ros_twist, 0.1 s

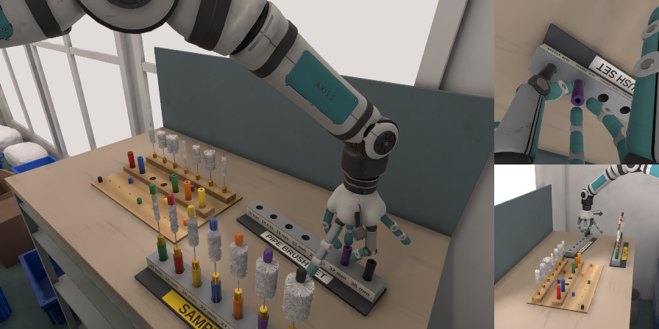R 734 -210 83, 4 -3 -100, 27 96 -2, 28, tips 0 -23 147, 111 -36 131, 13 18 147, -13 18 146, -111 -36 131. Base. Camera 288 -454 517, 52 71 -47, 81 -58 2

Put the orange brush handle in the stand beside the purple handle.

twist: {linear: {x: -0.030, y: 0.070, z: 0.075}, angular: {x: 0.00, y: 0.00, z: 0.00}}
gripper: {position: 0.029}
thumb: {thumb_x: 0.000, thumb_y: 0.000, thumb_z: 0.000}
index: {index_x: 0.000, index_y: 0.000, index_z: 0.000}
middle: {middle_x: 0.000, middle_y: 0.000, middle_z: 0.000}
ring: {ring_x: 0.000, ring_y: 0.000, ring_z: 0.000}
little: {little_x: 0.000, little_y: 0.000, little_z: 0.000}
cmd_vel: {linear: {x: 0.000, y: 0.000}, angular: {z: 0.00}}
